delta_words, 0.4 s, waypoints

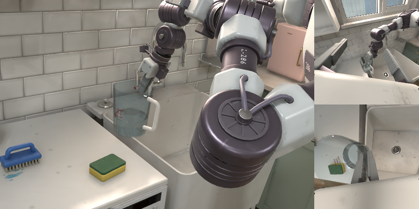R -6 476 1158, -34 93 15, 56 7 83, 7. L 94 136 877, -34 7 94, 88 37 29, 104. Camera 942, 4 41 91, 99 -11 0

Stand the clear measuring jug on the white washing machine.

R left 92 near 34 tipnear 1 ccw 5 tipleft 1 close 7 L right 1 tipaway 0
